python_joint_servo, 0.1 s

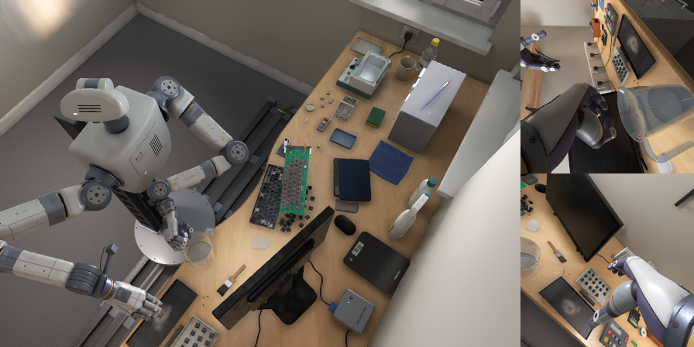R joints 47 128 -48 133 105 -41 12, 349 -428 324, 0 0 -100, 100 8 0, 96, tips 15 -12 123, 21 106 124, 4 106 125, -13 107 122, -28 104 102. L joints 57 -4 -94 121 2 -93 11, 352 -181 194, 76 8 -64, -11 99 0, 7, tips 17 -31 106, 18 -63 108, 6 -43 74, -10 -40 66, -21 -39 60. Torso joints 680. Base. Camera 807 -446 1568, -22 40 -89, 91 42 -3
right.servo_j([0.815, 2.226, -0.835, 2.325, 1.833, -0.709, 0.203])
right.gripper.move(0.096)
right.move_thumb(0.015, -0.012, 0.123)
right.move_index(0.021, 0.106, 0.124)
right.move_middle(0.004, 0.106, 0.125)
right.move_ring(-0.013, 0.107, 0.122)
right.move_little(-0.028, 0.104, 0.102)
left.servo_j([1.001, -0.072, -1.639, 2.112, 0.035, -1.617, 0.191])
left.gripper.move(0.007)
left.move_thumb(0.017, -0.031, 0.106)
left.move_index(0.018, -0.063, 0.108)
left.move_middle(0.006, -0.043, 0.074)
left.move_ring(-0.010, -0.040, 0.066)
left.move_little(-0.021, -0.039, 0.060)
torso.move(0.680)
base.move(0.000, 0.000, 0.000)

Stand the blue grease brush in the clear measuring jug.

right.servo_j([0.814, 2.225, -0.832, 2.325, 1.832, -0.710, 0.205])
left.servo_j([1.042, -0.064, -1.527, 2.176, 0.122, -1.692, 0.154])
left.gripper.move(0.008)
left.move_thumb(0.017, -0.031, 0.107)
left.move_little(-0.021, -0.040, 0.059)
